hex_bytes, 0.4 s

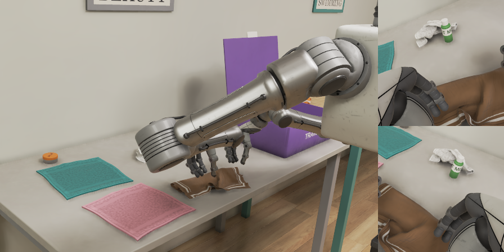R 210 577 1418, -5 94 -33, -69 21 69, 32, tips 15 26 134, 25 75 135, 7 75 135, -11 75 131. L 101 581 1308, 33 94 4, 69 -21 -69, 32, tips 15 -26 134, 25 -75 135, 7 -74 135, -11 -75 131. Base. Camera 667, 2 31 95, 100 -7 0

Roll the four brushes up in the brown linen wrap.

78E8257DB7D87FC803B02800800800800800800800800800800800800884809835815800802B0F800800800800800800800800800800800800800800800
